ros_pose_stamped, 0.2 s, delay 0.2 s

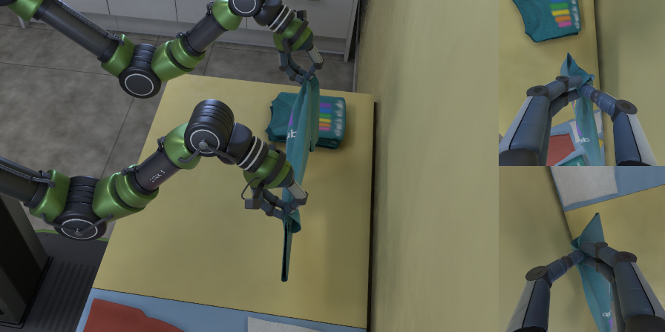R 745 -129 1102, 32 0 -95, -94 14 -32, 0, tips 0 -7 141, 12 7 144, -12 7 144. L 744 249 1102, 32 0 -95, 92 -24 31, 0, tips 0 6 142, 12 -8 144, -12 -8 144. Base. Camera 779 -758 1994, -10 63 -77, 99 17 0
right_pose: {position: {x: 0.7446, y: -0.1295, z: 1.1021}, orientation: {x: -0.646, y: 0.745, z: -0.106, w: 0.125}}
right_gripper: {position: 0.0000}
right_thumb: {thumb_x: 0.0000, thumb_y: -0.0065, thumb_z: 0.1412}
right_index: {index_x: 0.0115, index_y: 0.0073, index_z: 0.1441}
right_middle: {middle_x: -0.0115, middle_y: 0.0073, middle_z: 0.1445}
left_pose: {position: {x: 0.7435, y: 0.2491, z: 1.1018}, orientation: {x: 0.778, y: 0.607, z: 0.127, w: 0.101}}
left_gripper: {position: 0.0000}
left_thumb: {thumb_x: 0.0000, thumb_y: 0.0061, thumb_z: 0.1418}
left_index: {index_x: 0.0115, index_y: -0.0078, index_z: 0.1442}
left_middle: {middle_x: -0.0115, middle_y: -0.0076, middle_z: 0.1442}
base: {forward: 0.0000, left: 0.0000, turn_left: 0.000}

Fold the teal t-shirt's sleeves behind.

right_pose: {position: {x: 0.7498, y: -0.1297, z: 1.1310}, orientation: {x: -0.645, y: 0.745, z: -0.110, w: 0.132}}
right_thumb: {thumb_x: 0.0000, thumb_y: 0.0096, thumb_z: 0.1324}
right_index: {index_x: 0.0115, index_y: -0.0062, index_z: 0.1379}
right_middle: {middle_x: -0.0115, middle_y: -0.0064, middle_z: 0.1381}
left_pose: {position: {x: 0.7481, y: 0.2486, z: 1.1311}, orientation: {x: 0.777, y: 0.606, z: 0.134, w: 0.105}}
left_thumb: {thumb_x: 0.0000, thumb_y: -0.0109, thumb_z: 0.1324}
left_index: {index_x: 0.0115, index_y: 0.0069, index_z: 0.1373}
left_middle: {middle_x: -0.0115, middle_y: 0.0055, middle_z: 0.1378}
